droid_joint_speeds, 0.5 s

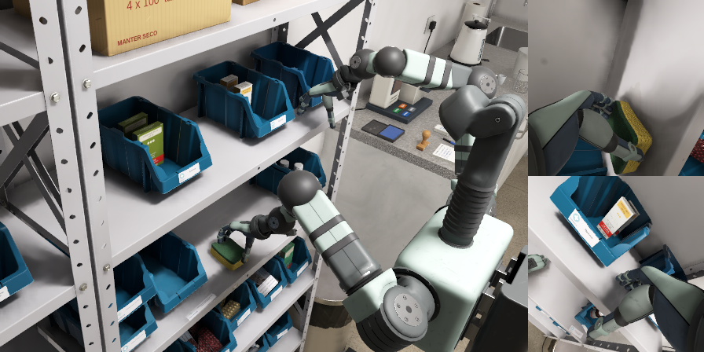R joints 162 25 51 91 67 -31 -28, 501 -174 384, 0 0 -100, 100 0 0, 81, tips 13 -10 103, 18 89 104, 3 90 105, -11 90 102. L joints 117 -10 40 91 52 19 -7, 573 37 25, 18 33 -93, -97 20 -11, 77, tips 12 8 104, 17 -82 104, 4 -82 105, -11 -75 102. Torso joints 758. Camera -72 891 1012, 46 -68 -57, -79 -61 9

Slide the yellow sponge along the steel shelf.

[0.00, -0.01, 0.00, -0.01, 0.00, 0.00, 0.00, 0.00, 0.000, 0.000, 0.000, 0.000, 0.000, 0.000, 0.000, 0.000, 0.000, 0.000, 0.000, 0.000, -0.07, -0.26, 0.07, -0.28, 0.11, -0.15, 0.04, 0.23, 0.000, 0.000, 0.000, 0.000, 0.000, 0.000, 0.000, 0.000, 0.000, 0.000, 0.000, 0.000, 0.000]
